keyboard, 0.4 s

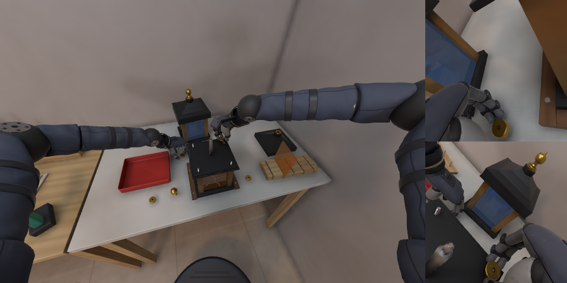R 39 409 429, 0 100 0, -50 0 86, 17, tips 15 31 124, 24 64 125, 6 63 124, -11 43 57, -22 42 51. L -159 575 482, 1 100 1, -63 1 -78, 35, tips 15 -22 124, 24 -71 126, 6 -71 126, -10 -40 66, -21 -39 60. Base. Head 0 45. Camera 590, 0 70 71, 100 0 0

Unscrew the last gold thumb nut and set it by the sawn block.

R> r1 q29 x15 thumb 0 -4 2 index 0 2 1 middle 0 2 1 L> x1
